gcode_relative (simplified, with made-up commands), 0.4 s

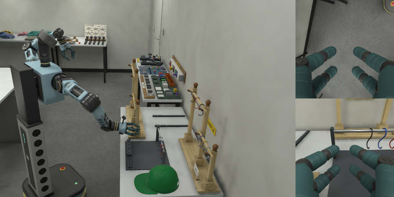R 414 -565 123, 76 -62 -18, -63 -77 1, 15, tips 19 -16 131, 19 15 131, -19 15 131, -19 -16 131. L 373 269 453, 34 -8 -94, -92 21 -34, 25, tips 18 21 131, 19 -21 131, -19 -21 131, -19 20 131. Base. Camera -606 -1681 1060, 64 65 -42, 73 -69 5

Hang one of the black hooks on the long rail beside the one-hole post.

T1 G91 G1 X12.0 Y-83.2 Z-35.5 A0.1 B-0.7 C1.3 S14.9
T2 G91 G1 X0.0 Y0.0 Z0.0 A0.0 B0.0 C0.0 S25.6
